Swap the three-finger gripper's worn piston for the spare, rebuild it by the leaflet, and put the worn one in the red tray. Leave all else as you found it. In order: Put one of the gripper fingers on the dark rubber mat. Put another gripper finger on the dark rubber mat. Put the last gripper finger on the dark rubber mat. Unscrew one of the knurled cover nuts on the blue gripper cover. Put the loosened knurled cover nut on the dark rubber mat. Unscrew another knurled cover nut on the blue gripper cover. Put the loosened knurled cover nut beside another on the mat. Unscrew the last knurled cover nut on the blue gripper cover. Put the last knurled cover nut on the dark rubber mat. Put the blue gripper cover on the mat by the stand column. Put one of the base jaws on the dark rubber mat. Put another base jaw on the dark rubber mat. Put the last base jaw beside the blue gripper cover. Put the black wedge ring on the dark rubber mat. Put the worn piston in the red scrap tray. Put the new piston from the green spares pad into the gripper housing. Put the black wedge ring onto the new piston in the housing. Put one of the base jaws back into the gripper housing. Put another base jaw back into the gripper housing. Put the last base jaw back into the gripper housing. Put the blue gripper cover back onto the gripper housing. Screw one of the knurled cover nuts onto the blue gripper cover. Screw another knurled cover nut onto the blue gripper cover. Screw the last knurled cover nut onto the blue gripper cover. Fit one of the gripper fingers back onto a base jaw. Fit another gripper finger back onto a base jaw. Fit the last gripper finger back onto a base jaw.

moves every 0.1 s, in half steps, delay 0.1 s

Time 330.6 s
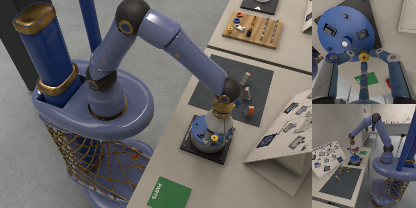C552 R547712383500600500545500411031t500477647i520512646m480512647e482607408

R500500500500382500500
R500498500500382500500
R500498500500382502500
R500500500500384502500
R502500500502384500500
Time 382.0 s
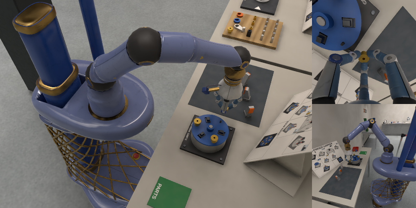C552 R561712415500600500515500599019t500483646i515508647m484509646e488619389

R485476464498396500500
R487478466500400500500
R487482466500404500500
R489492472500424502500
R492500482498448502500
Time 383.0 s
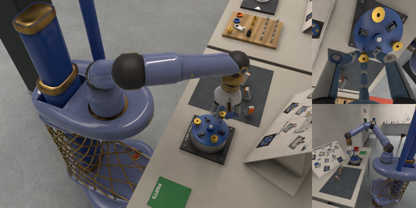C552 R556706404500600501418500557019t500483646i515508647m484509646e481624377

R500504498
R500508496498500500500
R498510498
R498510500i485494493m515492492
R500512498
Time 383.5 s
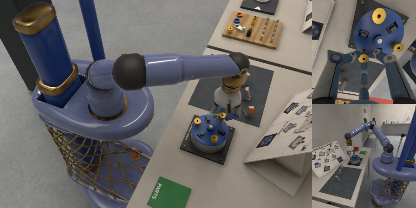C552 R556708403500600500418500558019t500483646i515508647m484509646e482625376

R500510498
R500508500
R500508502e502508492
R500508500
R500506500
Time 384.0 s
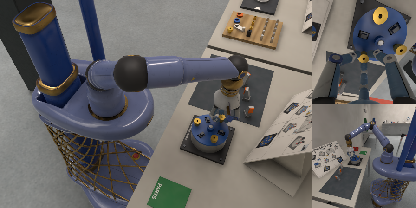C552 R556711403500600500418500557019t500483646i514508647m484509646e482626376

R500506500
hold
R500498500
hold
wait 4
R500500502500516500500t500510495i484493492m516492491
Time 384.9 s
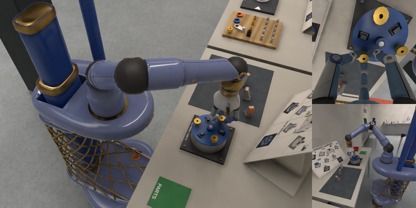C552 R556712403500600500418500558019t500483646i514508647m484509646e483627375

R500500502500536500500t500511494i483493491m517491490
R500500502500566500500
R500500500500594500500m517491491
R500498500500608500500
R500498500500610500500e499474532
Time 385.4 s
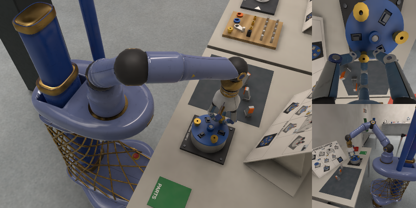C552 R556712403499600500463500593019t500483645i515508647m484510646e483621382

R502500500500608500500
R502500500500610500500
R502498500500608500500
R500498500500610498500
R500500498500608500500e501484532
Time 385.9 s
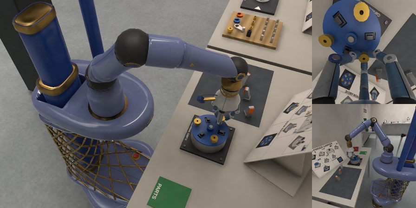C552 R556712403499600500553500585019t500483645i515508647m485510646e483616390

R500500498500608500500
R500498498500610500500
R500498498498608500500t500511495i481494491m516489491
R500500498500608500500e505492524
R500500496500610500500
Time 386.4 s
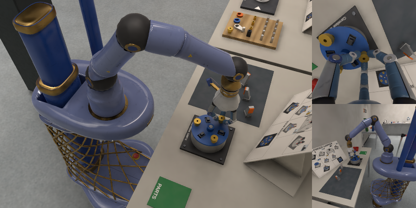C552 R556712404500600500600500498019t500483645i515508647m485510646e484611399

R498498496500608500500
R498498496500608500500
R498500496500610500500
R498500498500610502500
R496500498500608502500e504498518
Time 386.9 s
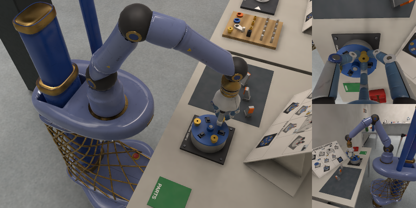C552 R556712404501600501540500408019t500482646i515508647m484509646e485609408

R496498498500608500500
R496498498498608500500
R496500498500608502500
R496500498500610500500
R496498498500610500500
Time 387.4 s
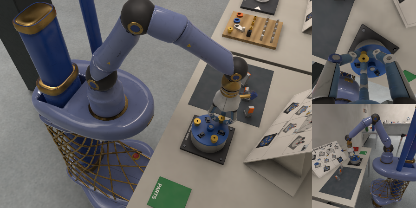C552 R556712403500600501442501418019t500482646i514508647m484509646e486608413

R496498500500610500500i482496491m517491490e504498514
R498500500500600502500
R498498500500562502500
R498498500498522500500
hold
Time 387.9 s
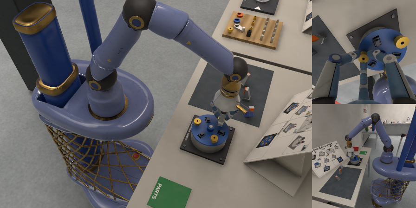C552 R556712403500600500401500485019t500482646i514508647m483508646e487608416

hold
R498500500500496500500t500509496i487496494m514494493
R498498500500494500500t500503499i496498498m505498498
R498498500500482500500t500499500i501500500m499500500
R498500500500464502500t500499500i501501500m499501500
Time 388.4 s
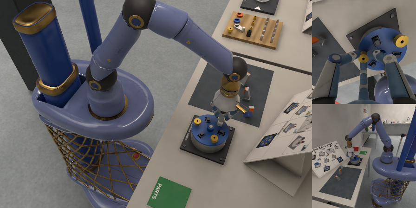C552 R556712403501600500402500482020t500481646i514508647m483508647e487608416

R498500500500430502500t500498500i502501500m499501500
R500500500500398500500i502501500m499502500
R500500502502386500500t500498499i503502500m497502500
R500500500502382500500t500498499m498502500
R500500500500382500500e495504472
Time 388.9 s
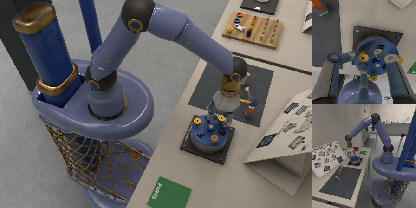C552 R556712403500600500446500416027t500478646i517510647m480510647e486608412

R500500500500382500500t500500501i503501500
R500500500500384500500t500500501i503501500
R500498500500382500500
R500498500500382500500t500499500m500501500
R500500500500382502500
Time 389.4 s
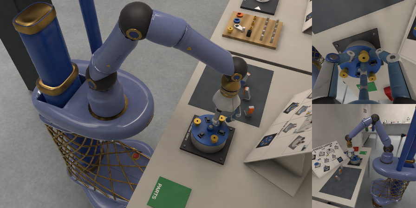C552 R556712403500600500543500410031t500477647i520512647m479511647e485609407

R500500502500382502500e497510468
R500500500502384500500
R500500498502384500500
R500500500500382500500
R500500502500382500500
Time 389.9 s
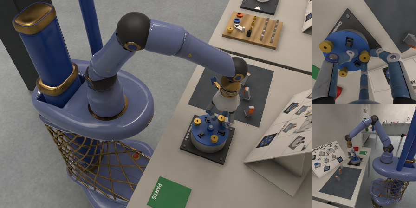C552 R556712403500600500599500510032t500476647i521512647m479512647e484612397

R500500502500384500500e497518462
R500500500500384500500
R500500500500382500500
R500500502500382500500
R500500502500382500500e499526458
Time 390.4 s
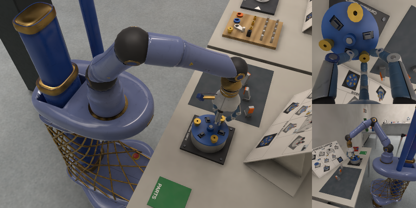C552 R556712403500600500534500594032t500476647i521512647m479512647e483617387

R500500500500384500500
R500500500500384500500
R500500502500382500500
R500500500500390498500e501534462
R500500500500432498500
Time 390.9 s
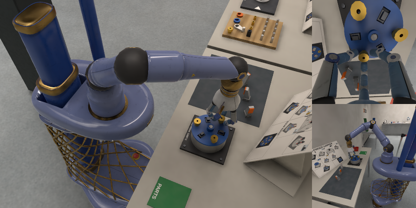C552 R556712403500600500439500579032t500476647i521512647m479512647e483624378

hold
hold
R500500500
Rt500503500i497498500m503498500
R500500500500502500500t500505500i495497500m505497500
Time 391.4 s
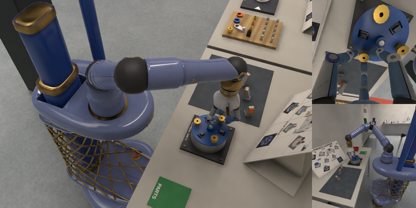C552 R556712403500600500419500558031t500477647i521512647m480512647e482626375

R500500500500504500500t500505500
R500500500500504500500t500505500i495497500m505497500
R500498500500506500500t500503500i499500500m505497500
R500498500500518500500t500502499i496498498m503498498
R500500500500536500500t500507497i489494495m509495495
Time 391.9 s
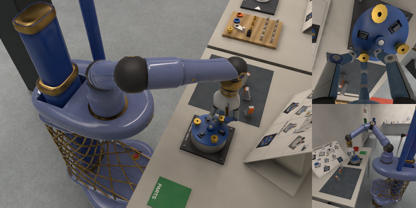C552 R556712403500600500423500564022t500481647i518510648m485510648e482626376

R500500500500570502500t500510495i486492492m512492492
R500500500500602502500i486493493m511492494
R500500500500614500500m511492494e499472536
R500498498500616500500t500511495i485493492m512491493
R498498498500618500500t500512494i483492491m514490492
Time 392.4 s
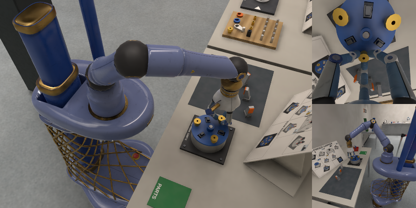C552 R556712403500600500492500600020t500482646i516509647m485509646e483620383

R498498498500618500500t500512494i483491490m515489491
R498498498500616500500i483491491e501480532
R500498498500618500500
R498498498500618500500
R498498498500616500500
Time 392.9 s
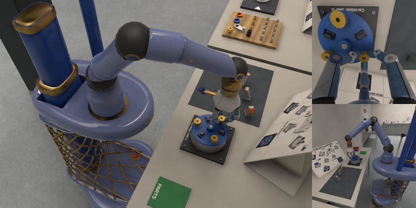C552 R556712403500600500591500541019t500483646i516509647m486510646e484613395

R498500498500616500500
R498498498500616500500
R498498498500618500500e501492526
R498500498500618500500
R498500498500616500500
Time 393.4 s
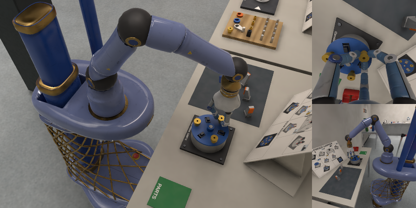C552 R556712403500600500584500445019t500482646i516509647m486509646e484610402

R498498500500616500500m513488491
R498498500500618500500
R498500498500618500500
R498500498500616500500e504496518
R498498500500616500500
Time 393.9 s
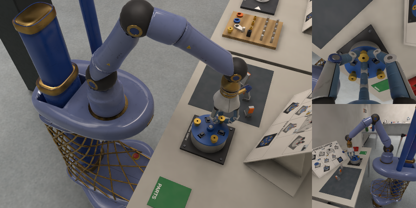C552 R556712403500600500488500401019t500481646i516508647m486508646e486609409

R500498500500616500500
R500500500498618500500
R500500498498616500500
R500498498500610500500
R500498498500568500500
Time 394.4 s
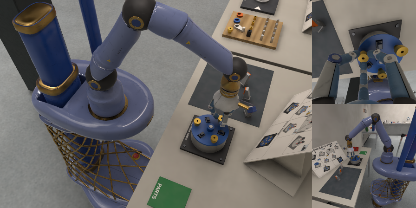C552 R556712403500600500406500465019t500481646i515508646m485508646e487608415

R500500498500524500500t500514494i486491491
hold
hold
R500498498498496500500t500507497i493495496m508495496
R500498498498492500500t500499500i500500501m501500500
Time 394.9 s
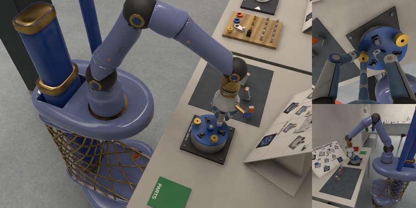C552 R556712403500600500401500485019t500481646i514508646m484508646e487608417

R500500498500480500500i501501500m499500500e498502488
R500500498500462500500t500498500i501501500m499501500
R500500498500430500500t500498499i502501499m499501499
R500500500500398502500t500497500i503501500m499502500
R500500502500384502500t500497500i503501500m498502500
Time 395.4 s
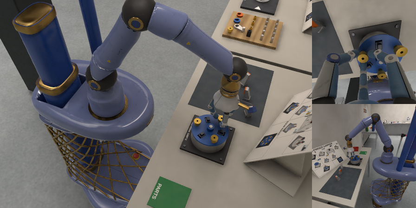C552 R556712403500600500415500447025t500478646i516510646m481509646e487608415

R500500500500382500500i503501500m498502500
R500500500500382500500t500499500i503502500
R500500500502382500500m499501500e495504472
R500500500502384500500
R500498500500384500500m500501500
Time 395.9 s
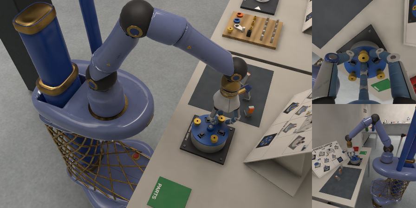C552 R556712403500600500511500401031t500476646i520512646m479511647e486609409

R500498502500384500500
R500500502500382500500e497508468
R500500500500382500500
R500500498500384500500
R500500500500384502500
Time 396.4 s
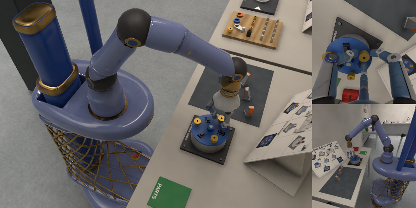C552 R556712403501600500594499466032t500476646i521512646m480512647e484610402

R500500502500384502500
R500500502500382500500e497516464
R500500500500382500500
R500500500500382500500
R500500500500384500500
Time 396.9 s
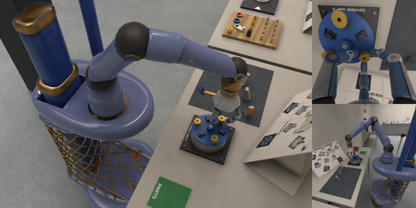C552 R556712403500600500563500577032t500476646i521512646m480512647e483615391

R500500500500384500500e499524458
R500500500500384500500
R500500500500384500500
R500500502500382500500
R500500502500382500500e501536460
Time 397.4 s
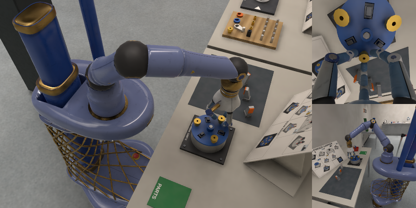C552 R556712403500600500459500591032t500476646i521512646m480512647e483622380

R500500500500390500500
R500500500500432500500
R500500500500476500500
hold
hold
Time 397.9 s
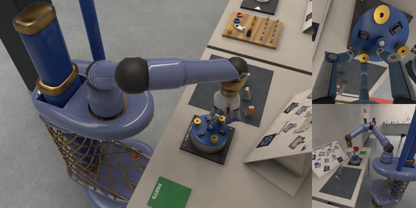C552 R556712403500600500418500557032t500476646i521512646m480512647e483627375

R500500500500504500500t500502500i498498500m502499500
Rt500504500i496497500m504498500
R500500500500504500500t500504500
R500498500500508500500t500504500i496498500m504498500
R500498500500520500500t500504500i496498500m504497500
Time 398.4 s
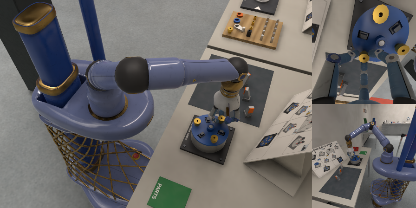C552 R556712403500600500421500561024t500480646i518510647m483510647e483626376

R500500500500536500500t500504500i499500500m504497500
R500500500500570500500t500501500i498499499m502499499
R498500500500600500500t500505498i491495496m507495496e499472530
R498500500498614500500t500510495i485492492m513491492
R500500500500616500500t500513493i483491490m516489490
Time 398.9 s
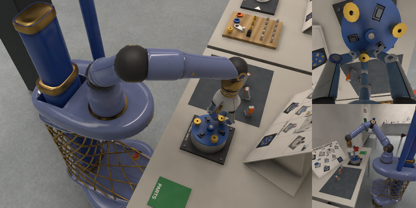C552 R556712403500600500480500598020t500482647i515509646m485510646e483620383

R500500500500618500500i485491492m515489491
R498498498500618500500i485491492e501480536
R498498498500618500500
R498498498500616500500
R498498498500618502500
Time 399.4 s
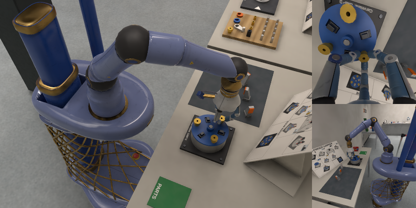C552 R556712403500600500579500561019t500482646i515509646m486510646e483614393

R498498500500618502500
R498498498500618500500e503486528
R498498498500616500500m514488491
R498498500500616500500
R498498500498616500500
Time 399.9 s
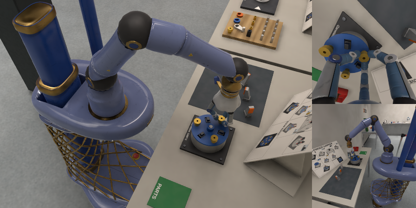C552 R556712403500600501590501455019t500482646i515509646m486510646e485610402

R498498500500618500500
R498498500500618500500m513488492e501494522
R498498500500616500500
R498498500500616500500
R498498500500616500500
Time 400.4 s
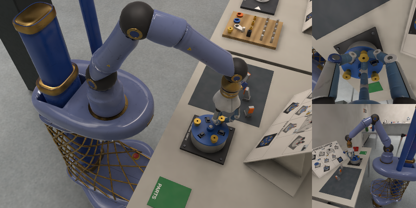C552 R556712403500600501500501400019t500482646i515508646m486509646e486609409

R498498500500618500500
R498498500498616500500
R500498500498618500500e504498518
R500498500500618500500
R500498498500608500500i486491492m513488491
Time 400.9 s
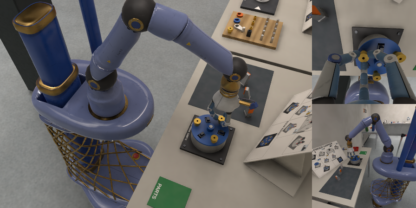C552 R556712403500600500410500456019t500481646i514508646m485508646e487608415

R500498498500568500500
R500498498500524500500
hold
Ri488490492
Rt500510496i491493495m511491494
Rt500503498i497497498m504497498
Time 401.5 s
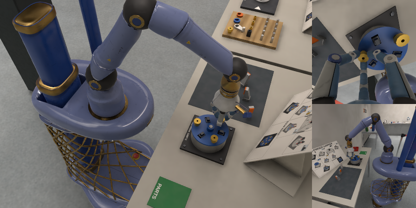C552 R556712403500600500401500485019t500481646i514508646m485508646e487608416

R500498498500494500500t500499500i500501500m499500500
R500498498500480500500t500499500i501501500m499501500
R500498500500462500500t500499500i502501500m499501500
R500498500500430500500t500498500i503501500m499501500
R500500500500398500500t500497500i503501500m498501500
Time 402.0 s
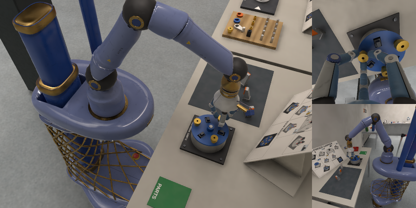C552 R556712403500600500410500456025t500478646i516510646m482509647e487608415

R500500500500384500500
R500500500500384500500i502501500m498502500e493504474
R500500500500384500500i502501500
R500500500500384500500i502501500
R500500502502382500500m499501500
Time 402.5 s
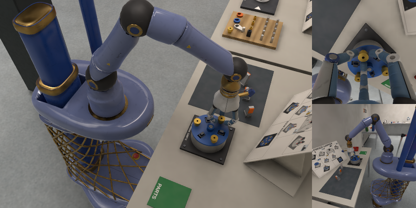C552 R556712403500600500488500401030t500476647i519511646m480511647e486609410

R500500500502382500500
R500500500500384500500i501500500
R500500502500384500500e497508470
R500500500500382500500
R500498498500382500500
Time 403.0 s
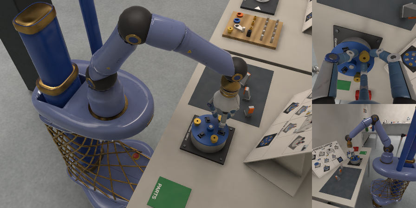C552 R556712403500600500584500445032t500476647i521512646m479512647e485610404

R500500502500382500500
R500500502500382502500
R500500500500382502500e497516462
R500500500500384500500
R500500500500384500500
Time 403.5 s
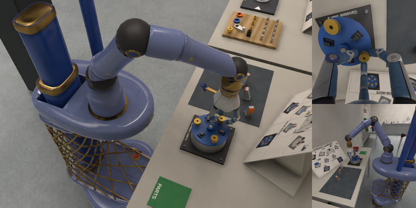C552 R556712403500600500580500560032t500476647i521512646m479512647e483614393

R500500502500382500500
R500500500500384500500e497524458
R500500500500382500500
R500500500500382500500
R500500502500384500500
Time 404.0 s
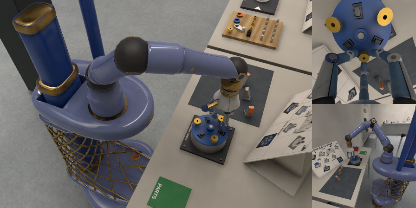C552 R556712403500600500491500600032t500476647i521512646m479512647e483619385

R500500502500382500500
R500500500500392500500e501534462
R500500500500432500500
R500500500500476500500
hold
